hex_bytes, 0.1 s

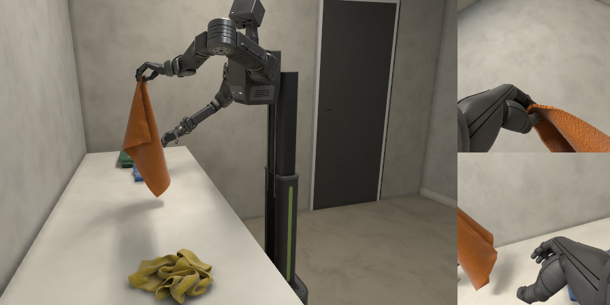R -323 353 1677, 12 44 -89, -99 1 -14, 52, tips 13 7 104, 18 71 105, 3 72 105, -11 72 102, -23 74 92. L -361 20 1332, -71 70 -9, 70 71 -9, 0, tips 14 -40 102, 19 -51 106, 5 -47 105, -10 -42 102, -23 -44 92. Base. Camera 1372, 0 24 97, 100 2 0

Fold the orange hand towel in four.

7FF8198328368207ED5938008008008008008008008008008008008008008008008108157F080F86B85AFFF800800800800800800800800800800800800800800800800800800
